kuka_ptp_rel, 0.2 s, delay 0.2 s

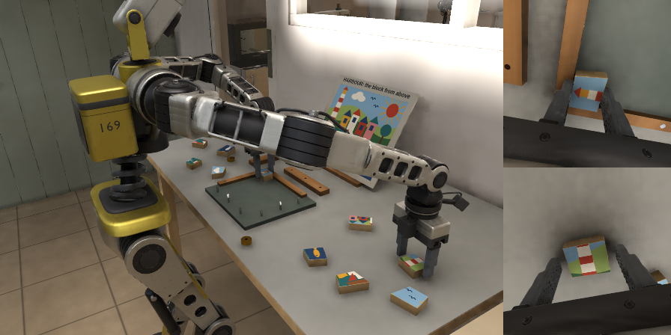R joints 86 68 -112 66 -80 66 2, 437 -532 25, 0 0 -100, -11 -99 0, 70. L joints 83 18 -105 100 81 -74 -5, 382 19 35, 0 0 -100, -100 -1 0, 37. Torso joints 430. Base. Camera -198 -1014 601, 42 81 -42, 88 -48 -5

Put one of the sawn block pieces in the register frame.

R: PTP_REL {A1 -0.13, A2 0.08, A3 0.10, A4 -0.09, A5 0.27, A6 -0.13, A7 -0.27}
L: PTP_REL {A1 0.05, A2 -0.18, A3 -0.08, A4 -0.03, A5 -0.12, A6 -0.15, A7 0.20}
L: GRIP(34.5)
